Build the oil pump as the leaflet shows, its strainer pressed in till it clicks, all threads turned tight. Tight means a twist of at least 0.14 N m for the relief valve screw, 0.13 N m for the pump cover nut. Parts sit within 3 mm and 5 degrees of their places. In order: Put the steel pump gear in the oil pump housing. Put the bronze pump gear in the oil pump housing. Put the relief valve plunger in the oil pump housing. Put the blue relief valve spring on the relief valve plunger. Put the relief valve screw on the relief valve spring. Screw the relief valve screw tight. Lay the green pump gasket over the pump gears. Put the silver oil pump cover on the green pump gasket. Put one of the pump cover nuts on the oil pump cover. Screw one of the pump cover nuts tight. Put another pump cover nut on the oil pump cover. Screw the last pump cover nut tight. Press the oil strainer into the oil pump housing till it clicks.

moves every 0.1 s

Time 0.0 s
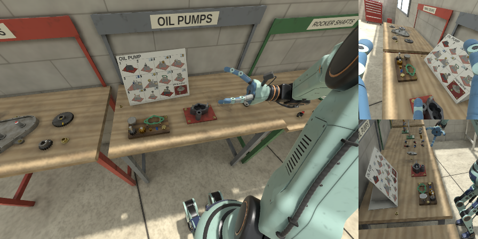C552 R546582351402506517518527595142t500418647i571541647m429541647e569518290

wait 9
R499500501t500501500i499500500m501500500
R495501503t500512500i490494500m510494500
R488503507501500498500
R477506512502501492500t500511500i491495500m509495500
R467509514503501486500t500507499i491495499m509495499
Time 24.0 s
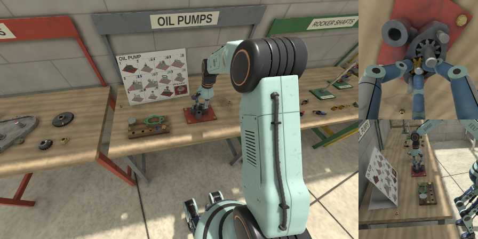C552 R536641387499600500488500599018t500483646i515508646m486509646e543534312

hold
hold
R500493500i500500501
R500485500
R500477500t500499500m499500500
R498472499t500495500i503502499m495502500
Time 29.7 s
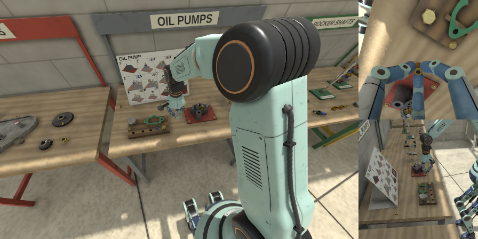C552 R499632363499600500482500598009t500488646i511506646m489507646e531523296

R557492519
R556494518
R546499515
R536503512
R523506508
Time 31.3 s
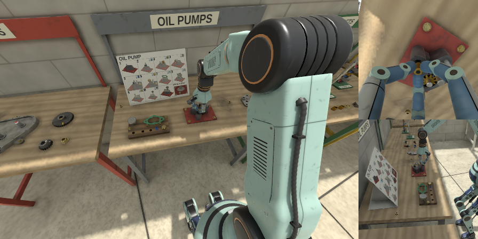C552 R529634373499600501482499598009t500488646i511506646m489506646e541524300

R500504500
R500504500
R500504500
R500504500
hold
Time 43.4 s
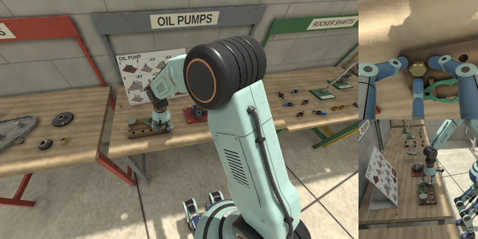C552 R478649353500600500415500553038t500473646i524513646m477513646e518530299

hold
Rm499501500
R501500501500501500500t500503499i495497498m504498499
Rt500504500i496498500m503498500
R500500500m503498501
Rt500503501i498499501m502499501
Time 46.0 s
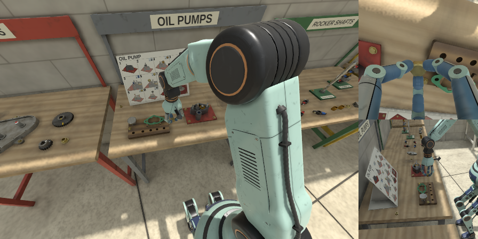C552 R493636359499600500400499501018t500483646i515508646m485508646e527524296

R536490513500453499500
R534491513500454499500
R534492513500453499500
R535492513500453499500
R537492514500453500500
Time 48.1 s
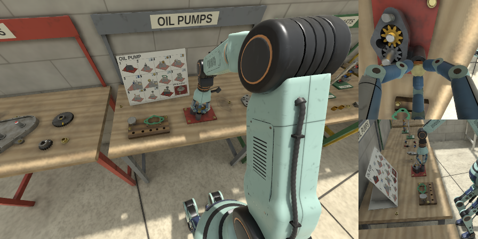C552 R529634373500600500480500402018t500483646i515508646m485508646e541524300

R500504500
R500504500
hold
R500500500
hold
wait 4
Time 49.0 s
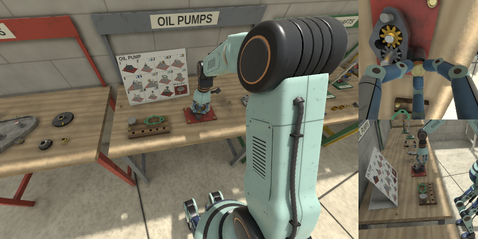C552 R529635373500600500480500402018t500483646i515508646m485508646e541525301

R500500500500504500500
R500501500500522500500
R500501500500542500500m518489489
R500502500500551500500
R500502500500554501500
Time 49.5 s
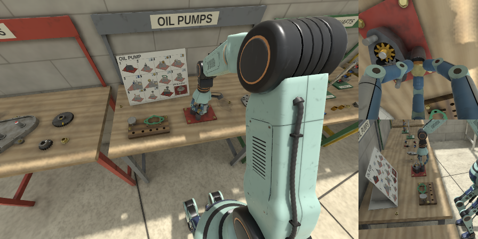C552 R529635373500600500426500432018t500483646i515508646m486508646e541525301

R500502500500555501500
R500502500500554500500
R500501500500554500500
R500501500500554500500
R500501500500553500500
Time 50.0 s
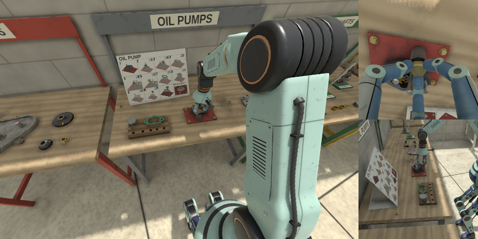C552 R529635373500600501404500527018t500483646i515508646m485508646e541524301

R500501500500554501500
R500501500500554501500
R500501500500554501500
R500501500500553500500
R500501500499553500500i480491489m518488489
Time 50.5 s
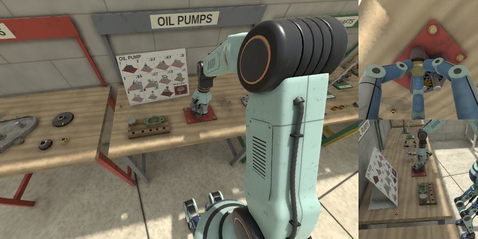C552 R529636373500600501472499596018t500483646i515508646m485508646e541525301

R500501500500554501500
R500501500500554501500
R500500500500553500500
R500501500500554500500
R500501500500554500500
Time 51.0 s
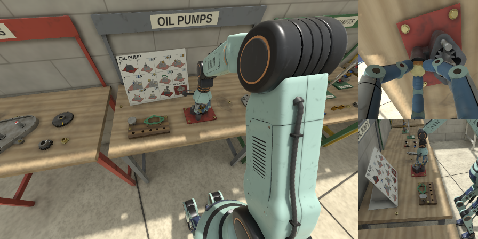C552 R529636373499600500567500575018t500483646i515508646m485508646e541525301

R500501500500554500500
R500501500500553500500
R500500500500554500500
R500501500500554500500
R500501500501554500500
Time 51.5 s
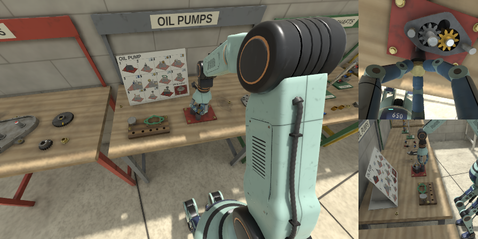C552 R529636373500600500600500493018t500483646i515508646m485508646e541525301

R500501500501553500500
R500501500500554501500
R500502500500554501500
R500502500500549500500
R500502500500531500500
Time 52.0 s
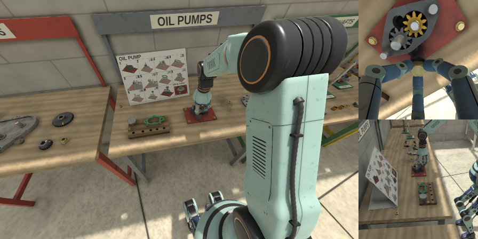C552 R529636373499600501544501410018t500483646i515508646m485508646e541525301

Ri481489489m519489489
hold
hold
R500500500t500508497i490495495m510494495
R499499500500495500500t500501500i499500500m500499500
R499500501500482500500t500498500i502501500m498501500
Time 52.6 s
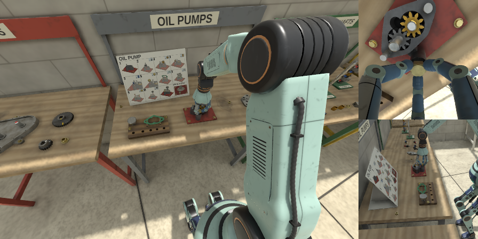C552 R529635373499600501546501411021t500482646i516509647m484508647e541524301

R499500500500468500500t500496500i503502500m497502500
R500500500500454499500
R500500500500445499500
R500500500500442500500m499501500
R500500500500442500500i500499499
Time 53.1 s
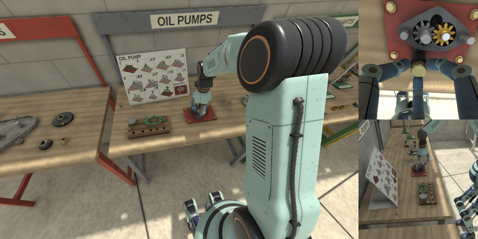C552 R529636373499600500599501484027t500478646i518511646m481510646e541525301

R500500500500440500500i501500500m499501500
R500500500500440500500t500499500m499501500
R500500500500440500500i502501500m499501500
R500500500500440500500
R500500500500440500500
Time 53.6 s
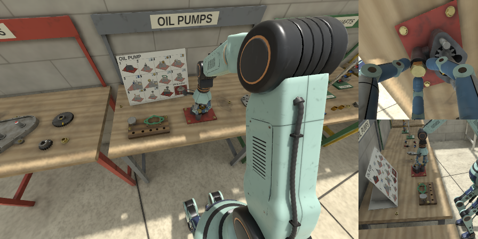C552 R529636373499600501556500583030t500477646i520511646m480511647e541525301

R500500500500441500500
R500500500500441499500
R500500501500441499500t500499500
R500500500500441500500
R501500500500440500500
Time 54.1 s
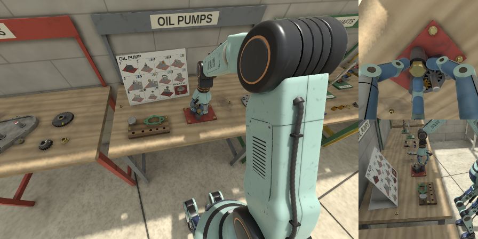C552 R529636373499600500460499592031t500477646i520512646m480511647e541525301

R500500500500441500500
R500500500500440500500
R500500500500440499500
R500500500500440499500
R500500500500440500500
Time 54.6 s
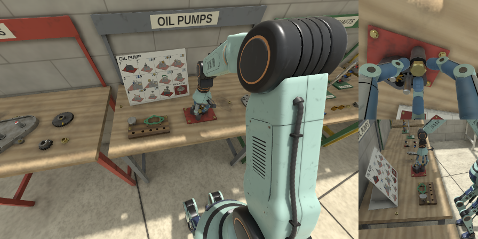C552 R529636373499600500400499493031t500476646i520512646m480511647e541525301

R500500500500441500500t500504500i496498500m504498500
R500500500500441500500i492496500
R500500500500446500500t500504500i497498500m504498500
R500500500500466500500t500504500i501500500m504497500
R500500500500488500500t500504500m504498500
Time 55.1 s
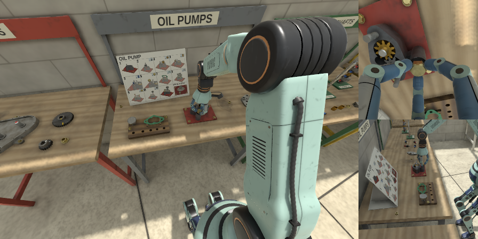C552 R529635373499600500441499420023t500481647i518510646m484509647e541525301

Rt500500501i500499500m501500500
Rt500504498i492496497m507496496
R500500500500504500500t500510495i485492493m514492492
R500500500500524500500t500514492i481490489m519489488
R500500500500546500500t500510495i487493493m514492492
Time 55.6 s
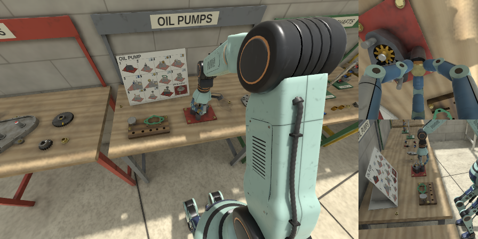C552 R529636373499600500430499429019t500482646i516509646m485508646e541525301

R500499500500556500500t500510495i486492493m514491492
R500499500500558500500t500512495i484491492m516490491
R500499500500558500500t500514493i482491490m518489489
R500499500500557500500i481490489m519489488
R500500500500558500500
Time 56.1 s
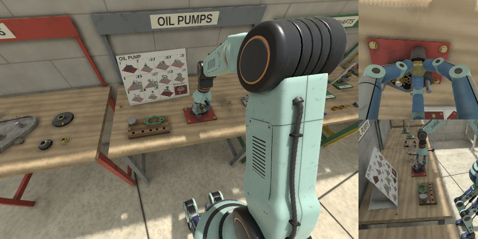C552 R529636373499600500408499539019t500482646i515508646m486508646e541525301

R500499500500558500500
R500499499500557500500
R500499499500557500500
R499499500500559501500
R499499500500558501500
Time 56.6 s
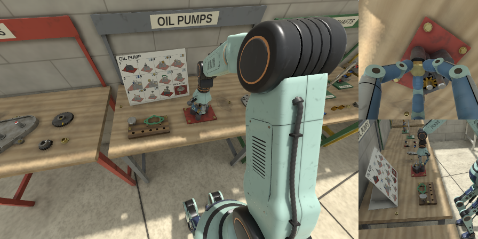C553 R529636373499600500492500600018t500482646i515508646m485508646e541525301

R499499500500558500500
R499499500500559500500
R499499500500558500500
R499499500500558500500
R499499500500557500500
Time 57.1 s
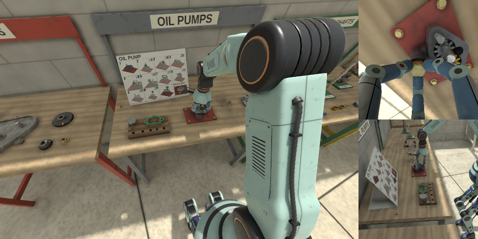C552 R529636373500600500585500552018t500483646i515508646m485508646e541525301

R499499500501557500500
R499499500501557500500
R499499500500559501500
R499499501500559501500
R499499501500558500500t500514493m518488489
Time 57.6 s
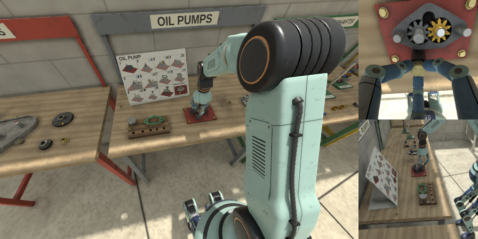C552 R529636373499600500591501458018t500483646i515508646m486508646e541525301

R499499500500557500500
R500499500500554500500t500511495i486492493m514491492
R500499501500532500500t500504499i495497498m505497498
R500499501501508500500t500499500i501501500m499501500
R500500500501485500500t500497500i503502500m497502500
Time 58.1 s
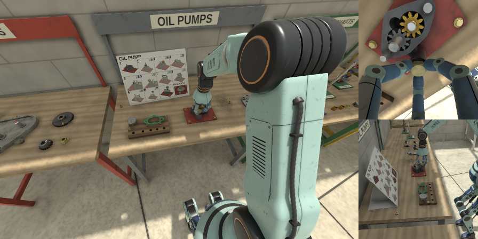C552 R529636373499600501545501410022t500481646i517510646m484509647e541525301

R500500500500468500500t500496499
R500500500500454500500
R500500500500445500500t500499500
R500500500500441500500
R500500500500440499500
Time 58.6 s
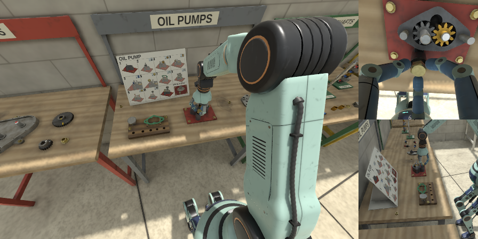C552 R529636373499600500596501473027t500478646i519511646m482510646e541525301

R500500500500441499500m499501500
R500500500500441500500t500499500i501500500m498501500
R500500500500440500500i501501500
R500500500500440500500
R500500500500441500500
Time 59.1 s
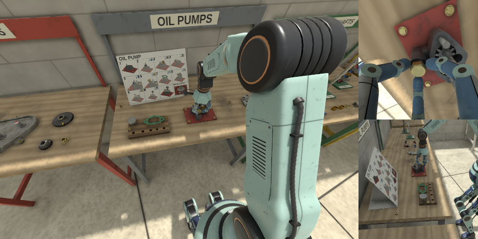C552 R529636373499600501567500575029t500478646i519511646m480511646e541525301

R500500500500440500500t500499500
R500500500500440500500
R500500500500440499500
R500500500500440499500
R500500500500441500500
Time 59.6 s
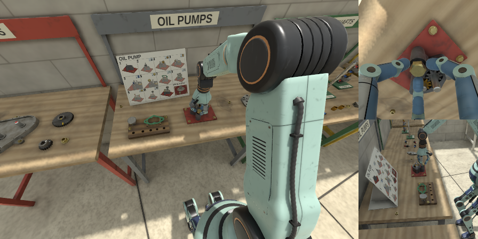C552 R529636373499600501451499587030t500477646i520512646m480511646e541525301

R500500500500440500500
R500500500500441499500
R500500500500440499500
R500500500500441500500
R500500500500441500500
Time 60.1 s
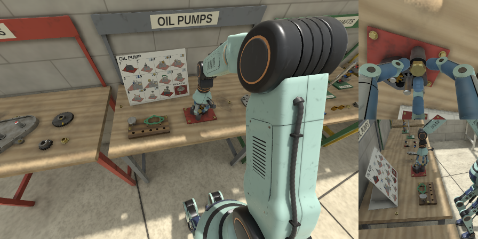C552 R529636373499600501400499506030t500477646i520512646m480511646e541525301

R500500500500440500500t500504500i497498500m504498500
R500500500500440499500t500509500
R500500500500444499500t500504500m504498500
R500500500500465500500t500498500i496498500m504497500
R500500500500487500500i496498500m504497500
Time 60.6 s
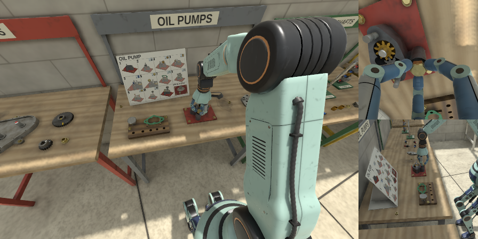C552 R529636373499600500440500420023t500480646i517510647m484509647e541525301

Rt500499500i501500500m501500500
Rt500508498i493496497m508496496
Rt500514495i486492492m515492491
R500500500500515500500t500517492i480489488m520489487
R500500500500539500500t500515493i481489488
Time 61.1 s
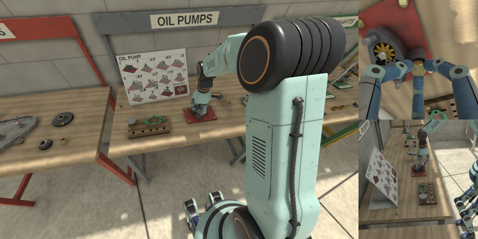C552 R529636373500600500428500431019t500483645i515509646m485508646e541525301

R500500500500554500500t500514493
R500500500500558501500t500512494i484491490m517490490
R500500500500558501500t500514493i482490489m519489488
R500499500500558500500
R500499500500558500500
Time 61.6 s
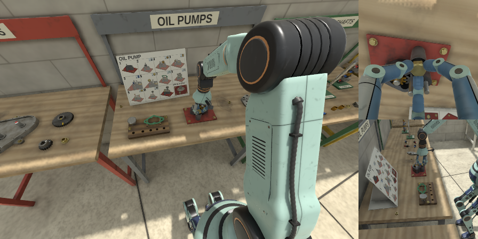C552 R529636373500600500405500531018t500483645i515509646m486508646e541525301

R499500500500558500500
R499500500500558501500
R499499500500558501500
R499499500500558500500
R499500500500558500500
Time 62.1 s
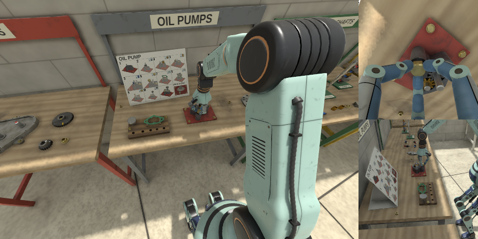C552 R529636373500600500483500599018t500483645i515509645m485508646e541525301

R499500500500559500500
R499499500500558501500
R499499500500558501500
R499500500500557500500
R499500500500558500500
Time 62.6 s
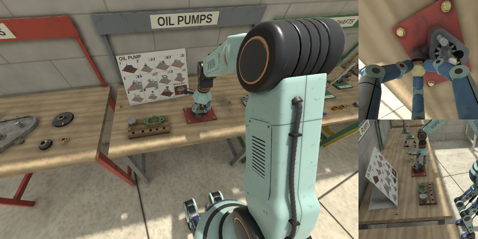C552 R529636373499600500573501568018t500483645i515509645m485508646e541525301

R499499500501557500500
R499499500501557500500
R499500501500558500500
R500499501500559500500
R500499501500557500500i482490489m519489489
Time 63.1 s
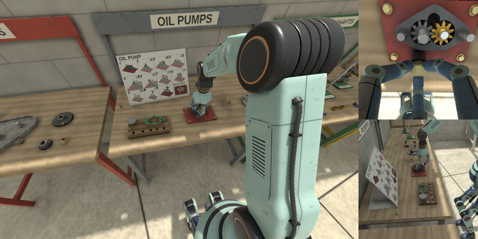C552 R529636373500600500590500457018t500483645i515509646m485508646e541525301

R500500500500558500500
R500499500500558500500t500513494i482490490m518490489
R500499500500542500500t500506498i491495496m509495496
R500500500500517500500t500499500i500501500m499500500
R500500500500493500500t500498500i502501500m498501500
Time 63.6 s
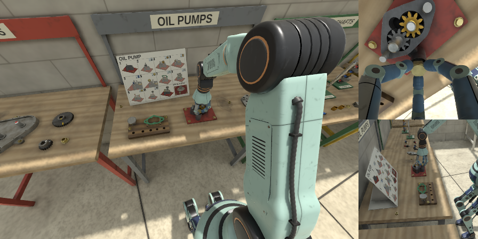C552 R529636373499600500543500410021t500482646i516510646m484509646e541525301

R500500500500474500500t500497500i503502500m497502500
R500500500500459500500
R500500500500448500500
R500500500500442500500
R500500500500440500500
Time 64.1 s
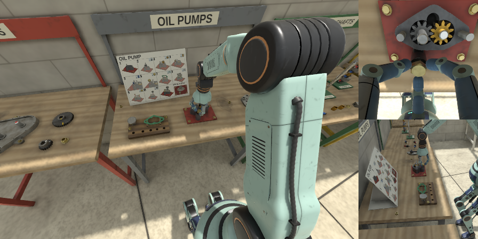C552 R529636373499600500597501476027t500479646i519512646m482511646e541525301

R500500500500441500500m500500499
R500500500500441500500t500499500m499501500
R500500500500442500500t500498500i501500500m498501500
R500500500500441500500
R500500500500440500500
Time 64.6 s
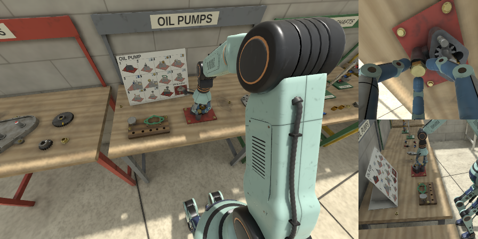C552 R529636373499600500564500577030t500477646i519512646m480512646e541525301

R500500500500441500500
R500500500500441500500
R500500500500441500500i501500500
R500500500500441500500
R500500500500441500500
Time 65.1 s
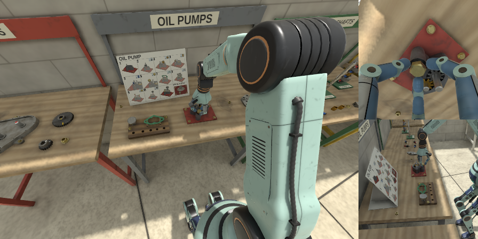C552 R529636373499600500459499591030t500477646i520512646m480512646e541525301

R500500500500441500500
R500500500500440500500
R500500500500440500500t500499500
R500500500500440499500
R500500500501441499500
